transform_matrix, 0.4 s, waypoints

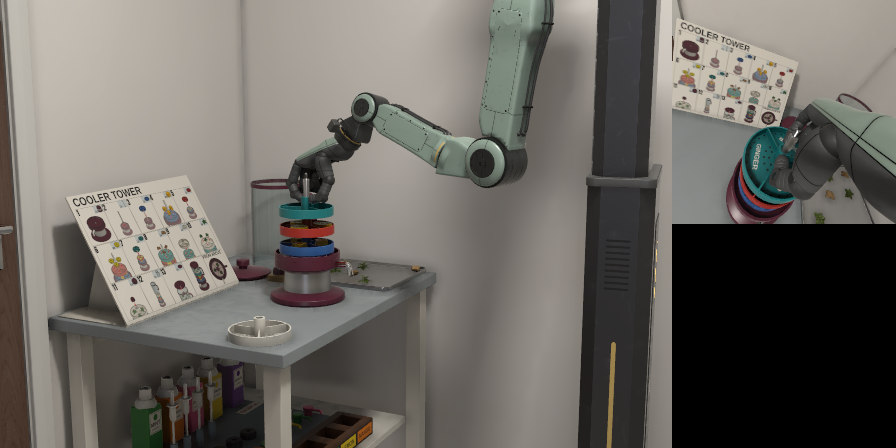R 585 -121 221, 12 24 -96, 92 -39 2, 10, tips 23 35 129, 24 74 130, 8 54 76, -14 51 67. Camera -238 1842 548, 35 -92 -17, -93 -36 -1
matrix: 0.365 0.923 0.125 0.585 0.892 -0.385 0.238 -0.121 0.268 0.025 -0.963 0.221; gripper: 0.010; thumb: 0.023 0.035 0.129; index: 0.024 0.074 0.130; middle: 0.008 0.054 0.076; ring: -0.014 0.051 0.067

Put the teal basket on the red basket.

matrix: 0.365 0.923 0.124 0.585 0.891 -0.385 0.238 -0.121 0.268 0.024 -0.963 0.221; gripper: 0.020; thumb: 0.023 0.028 0.129; index: 0.023 0.083 0.130; middle: 0.008 0.053 0.082; ring: -0.014 0.049 0.073
